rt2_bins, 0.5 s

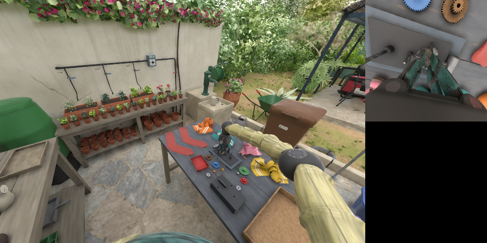R 878 236 55, -1 0 -100, 30 95 -1, 14. Base. Camera 120 55 812, 65 51 -56, 62 -78 0

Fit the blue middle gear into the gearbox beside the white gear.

0 128 128 128 128 128 128 179 128 128 128
